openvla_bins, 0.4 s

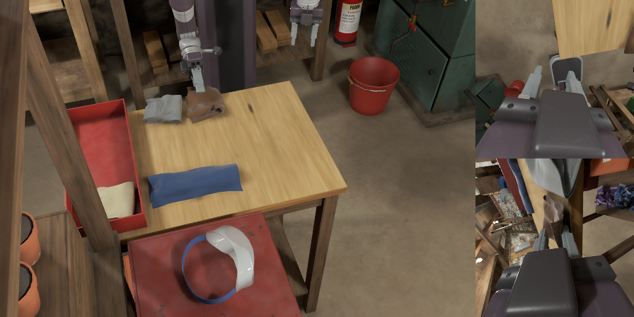R -123 -219 1622, 22 94 -27, -9 30 95, 30. L 205 -371 1548, -2 72 69, -100 -8 6, 50. Base. Camera 1874, -3 -68 -74

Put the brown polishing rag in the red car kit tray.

128 130 132 128 128 128 45 128 128 128 128 128 128 134 128 128 128
